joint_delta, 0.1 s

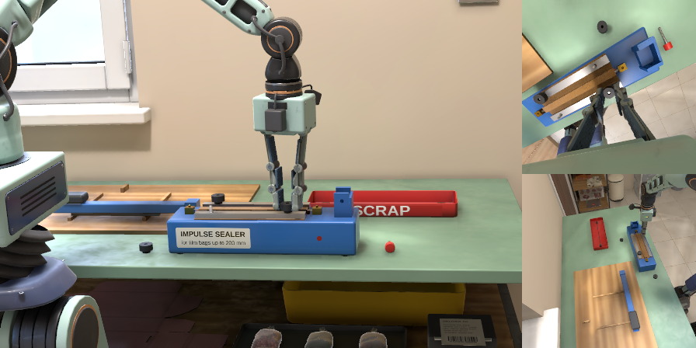R joints 18 54 -48 98 51 52 107, 356 -401 104, 1 1 -100, -26 -97 -1, 22. Torso joints 417. Base. Camera -1110 -613 504, 96 17 -23, 16 -99 -5

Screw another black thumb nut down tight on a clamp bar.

R516489526498470486364515 B500500500
